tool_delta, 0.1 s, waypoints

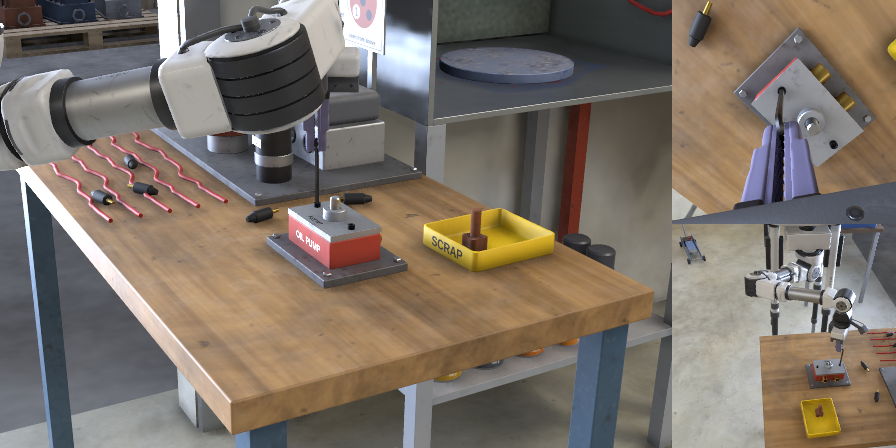R -23 372 1279, 1 100 7, 100 -1 -3, 4. Base. Camera 528, 0 36 93, 100 -1 0

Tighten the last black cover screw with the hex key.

R500498504499499524496 B500500500
